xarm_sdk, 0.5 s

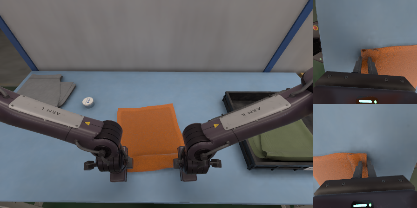R 357 -102 21, 29 2 -96, -95 -5 -30, 14. L 346 127 20, 21 1 -98, 98 5 21, 16. Base. Head 0 49. Camera 134 0 648, 66 0 -75, 0 -100 0
right.set_servo_cartesian([356.9, -101.9, 20.7, -162.8, 0.1, -86.8])
right.set_gripper_position(109)
left.set_servo_cartesian([346.0, 127.1, 20.4, 167.6, 0.1, 92.8])
left.set_gripper_position(125)
base.move(0.0, 0.0, 0.0)
head.move(0.0, 48.8)

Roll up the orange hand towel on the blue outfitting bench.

right.set_servo_cartesian([358.5, -102.0, 21.3, -156.4, 0.2, -86.8])
right.set_gripper_position(56)
left.set_servo_cartesian([337.5, 127.1, 19.1, 162.1, 0.0, 92.8])
left.set_gripper_position(47)
base.move(0.1, 0.1, 0.0)
